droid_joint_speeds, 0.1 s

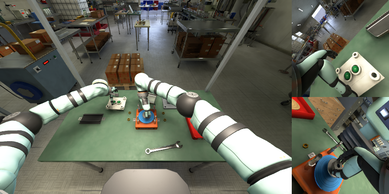R joints 82 5 -72 35 155 -141 -88, 462 -4 88, 0 0 -100, -98 -17 0, 26, tips 13 21 104, 19 60 105, 4 60 105. L joints 56 51 -55 89 62 -73 73, 593 224 90, 0 0 -100, -100 0 0, 81, tips 13 23 96, 18 -102 96, 3 -103 97. Torso joints 290. Base. Head 0 42. Camera 119 2 599, 69 0 -73, 0 -100 0

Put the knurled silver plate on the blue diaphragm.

[-0.01, -0.12, 0.02, -0.29, -0.10, -0.01, -0.18, 0.86, 0.000, 0.000, 0.000, 0.000, 0.000, 0.000, 0.000, 0.000, 0.000, 0.00, 0.00, 0.00, 0.00, 0.00, 0.00, 0.00, 0.00, 0.000, 0.000, 0.000, 0.000, 0.000, 0.000, 0.000, 0.000, 0.000, 0.000, 0.000, 0.000, 0.00, 0.00, 0.00]
